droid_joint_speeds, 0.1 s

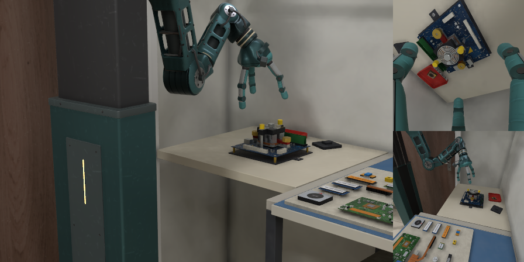R joints -12 10 119 -44 -103 -116, 468 -2 188, 21 -2 -98, -36 93 -10, 126, tips 0 -73 157, 61 35 158, -61 35 158. Torso joints 768. Base. Camera -990 -1037 496, 73 64 -23, 66 -75 -1

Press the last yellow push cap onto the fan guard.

[-0.09, -0.21, 0.41, -0.06, 0.21, -0.01, 0.00, 0.000, 0.000, 0.000, 0.000, 0.000, 0.000, 0.000, 0.000, 0.000, 0.000, 0.000, 0.000, 0.00]
